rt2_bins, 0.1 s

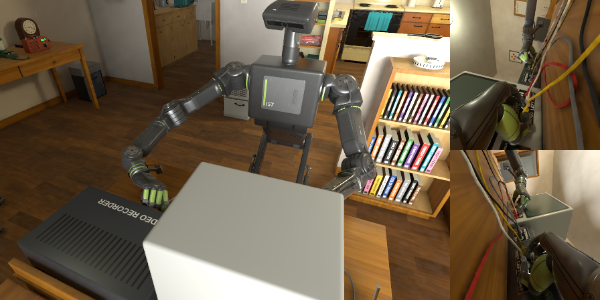R 695 -240 843, 71 32 -63, 2 88 47, 2, tips 17 34 106, 19 57 108, 6 46 62, -11 44 55, -22 42 50. L 682 35 843, 71 -34 -62, 1 88 -47, 2, tips 17 -34 107, 19 -57 109, 7 -45 62, -10 -43 55, -22 -42 50. Base. Camera 1121 150 1453, -77 -30 -57, -36 93 0

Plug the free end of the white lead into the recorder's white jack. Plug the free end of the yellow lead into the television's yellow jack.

0 128 128 128 128 128 128 236 128 126 128 127 131 128 128 128 128 128 128 128 128 128 128 128 128 128 128 128 128 234 128 131 129 128 126 128 128 128 128 128 128 128 128 128 128 128 128 128
